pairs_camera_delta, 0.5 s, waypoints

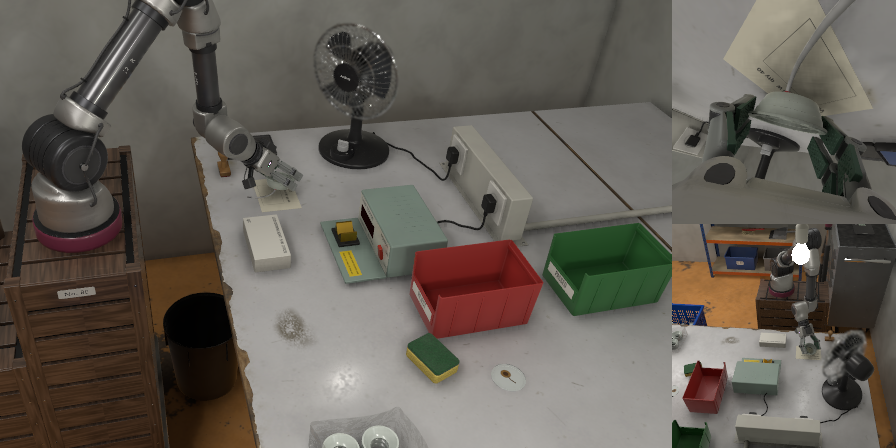R -141 -130 1825, 45 30 84, -74 -39 54, 79. Camera 1066, 7 -79 -61

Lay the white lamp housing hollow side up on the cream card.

position x=+0 y=+2 z=-1 rotation rx=+0.0 ry=+0.0 rz=+0.1 grip=-3
